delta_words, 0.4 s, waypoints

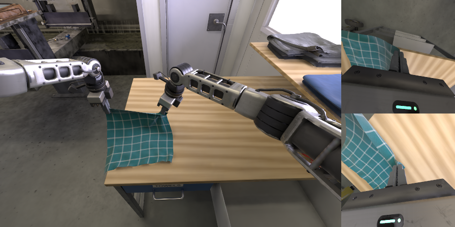R -30 437 445, -31 94 15, 44 0 90, 2. L -281 448 456, 0 100 0, -3 0 100, 2. Base. Head 0 46. Camera 1357, 0 72 70, 100 0 0

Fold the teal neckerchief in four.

R right 2 near 14 tipaway 1 cw 1 tipleft 1 close 2 L right 1 near 24 tipaway 1 open 1 B500500500
